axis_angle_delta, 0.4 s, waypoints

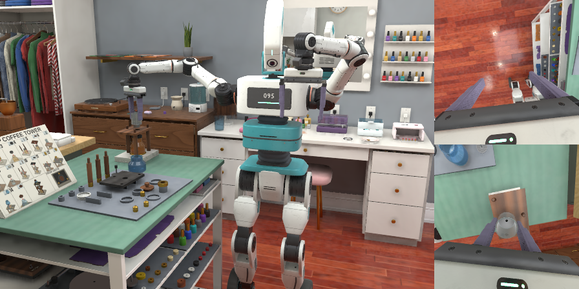R 63 -739 231, 0 0 -100, -34 -94 0, 55. L 497 195 375, 0 0 -100, 0 -100 0, 128. Base. Camera 1993 392 654, -91 -32 -25, -33 94 0

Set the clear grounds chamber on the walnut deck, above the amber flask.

right position: 0.1 0.0 -0.6; rotation: -0.06 0.15 0.99 0.3; gripper: 4.8
left position: 0.0 0.0 0.0
base: 0.1 0.0 0.0
